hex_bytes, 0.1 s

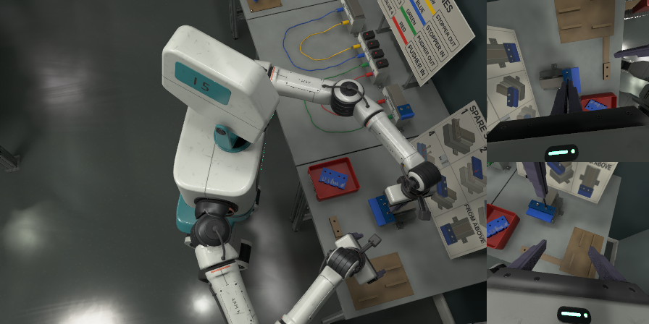R 342 1295 259, 49 84 25, 45 0 -89, 108. L 431 1278 402, 0 100 1, -97 0 -25, 4. Base. Camera 1432, -2 92 40, 100 3 0

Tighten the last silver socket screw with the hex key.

800800800800800800282800801800810804A84FF1800800800
